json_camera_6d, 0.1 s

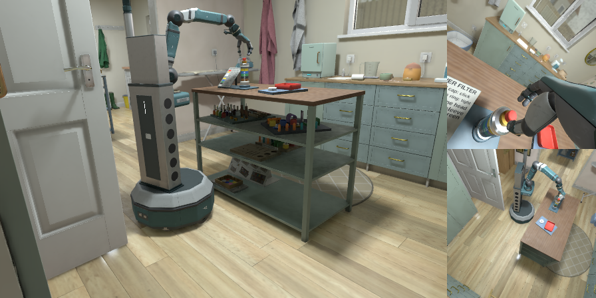R 144 -658 2014, 4 95 30, 92 -15 36, 45, tips 15 17 124, 21 77 125, 4 77 125. Base. Camera 1050, -4 -95 -30
{"arm": {"position": [0.144, -0.658, 2.014], "rotation": [-0.384, -0.266, 0.884, 0.922, -0.150, 0.356], "gripper": 0.045, "thumb": [0.015, 0.017, 0.124], "index": [0.021, 0.077, 0.125], "middle": [0.004, 0.077, 0.125]}, "base": [0.000, 0.000, 0.000]}

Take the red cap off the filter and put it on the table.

{"arm": {"position": [0.143, -0.640, 2.017], "rotation": [-0.376, -0.267, 0.887, 0.926, -0.147, 0.348], "gripper": 0.035, "thumb": [0.015, 0.023, 0.124], "index": [0.021, 0.072, 0.125], "middle": [0.004, 0.072, 0.125]}, "base": [0.000, 0.000, 0.000]}
